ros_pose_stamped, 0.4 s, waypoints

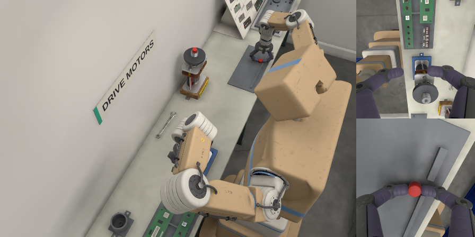R 273 -669 8, 0 0 -100, -97 -26 0, 17, tips 0 -19 130, 0 15 130. L 295 214 315, 0 0 -100, 100 1 0, 37, tips 0 27 130, 0 -27 130. Base. Camera 60 669 1388, 28 -49 -83, -90 -44 -4
right_pose: {position: {x: 0.2734, y: -0.6690, z: 0.0076}, orientation: {x: -0.793, y: 0.609, z: 0.000, w: 0.000}}
right_gripper: {position: 0.0170}
right_thumb: {thumb_x: 0.0000, thumb_y: -0.0187, thumb_z: 0.1297}
right_index: {index_x: 0.0000, index_y: 0.0149, index_z: 0.1296}
left_pose: {position: {x: 0.2950, y: 0.2145, z: 0.3153}, orientation: {x: -0.703, y: -0.711, z: -0.002, w: 0.001}}
left_gripper: {position: 0.0371}
left_thumb: {thumb_x: 0.0000, thumb_y: 0.0268, thumb_z: 0.1299}
left_index: {index_x: 0.0000, index_y: -0.0269, index_z: 0.1302}
base: {forward: 0.0000, left: 0.0000, turn_left: 0.000}

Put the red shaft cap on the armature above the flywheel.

right_pose: {position: {x: 0.2747, y: -0.6637, z: 0.0210}, orientation: {x: -0.793, y: 0.609, z: 0.000, w: 0.000}}
right_gripper: {position: 0.0021}
right_thumb: {thumb_x: 0.0000, thumb_y: -0.0138, thumb_z: 0.1274}
right_index: {index_x: 0.0000, index_y: 0.0071, index_z: 0.1268}
left_thumb: {thumb_x: 0.0000, thumb_y: 0.0274, thumb_z: 0.1294}
left_index: {index_x: 0.0000, index_y: -0.0277, index_z: 0.1301}
base: {forward: -0.0001, left: -0.0001, turn_left: 0.000}
